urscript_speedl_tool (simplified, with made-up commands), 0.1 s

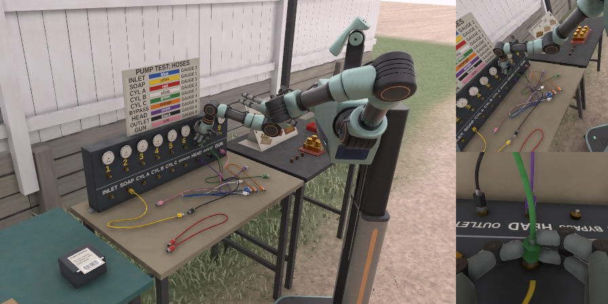R -120 824 1884, -25 95 18, -58 0 -82, 10, tips 0 -16 128, 12 10 131, -12 13 132. L 155 428 1287, -2 34 94, 91 40 -12, 126, tips 0 102 126, 12 -103 129, -12 -103 129. Base. Camera 981, 1 42 91, 100 -3 0

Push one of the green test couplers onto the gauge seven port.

right: speedl(in_tool([0.000, 0.000, 0.000, 0.00, 0.00, 0.00]), a=5)
right: rq_move(255)
right: set_thumb([0.000, -0.055, 0.030])
right: set_index([0.000, 0.065, 0.025])
right: set_middle([0.000, 0.065, 0.025])
left: speedl(in_tool([0.000, 0.000, 0.000, 0.00, 0.00, 0.00]), a=5)
left: rq_move(0)
left: set_thumb([0.000, 0.000, 0.000])
left: set_index([0.000, 0.000, 0.000])
left: set_middle([0.000, 0.000, 0.000])
set_base([0.000, 0.000, 0.00])
